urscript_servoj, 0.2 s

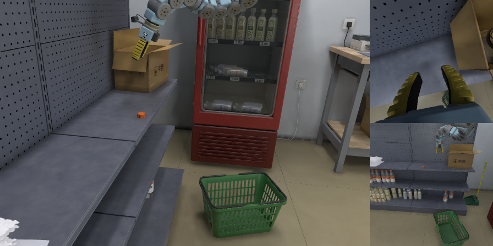R joints 37 3 25 26 32 -30 -130, 383 -473 955, 8 -42 -90, -98 -21 1, 48. Torso joints 461. Base. Camera 1520 165 1168, -87 -31 -37, -35 94 4
servoj([0.6386, 0.0442, 0.4348, 0.4572, 0.5609, -0.5313, -2.2707])
rq_move(121)
set_torso([0.461])
set_base([0.000, 0.000, 0.0000])

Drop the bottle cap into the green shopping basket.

servoj([0.5180, 0.0416, 0.4202, 0.4319, 0.5358, -0.4999, -2.3164])
set_base([0.000, 0.000, 0.0001])
